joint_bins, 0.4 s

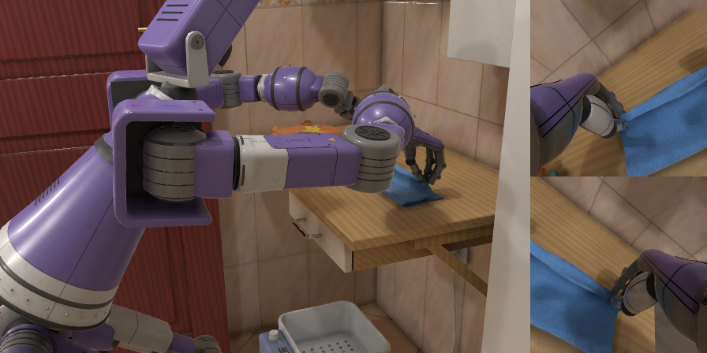R joints 120 5 -81 71 43 -76 64, 680 73 834, 10 0 -100, 99 5 10, 0, tips 16 43 122, 22 58 125, 4 56 125, -12 52 122. L joints 124 55 -88 92 58 -59 50, 669 271 834, 10 1 -100, -99 -6 -10, 0, tips 17 -44 123, 22 -59 126, 4 -56 125, -12 -50 122. Torso joints 258. Base. Camera 19 -978 1268, 25 91 -33, 96 -28 -5

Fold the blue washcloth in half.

122 120 126 106 124 142 121 0 128 128 128 128 128 128 128 128 128 128 128 128 121 119 125 111 126 139 125 0 128 128 128 128 128 128 128 128 128 128 128 128 128 128 128 128
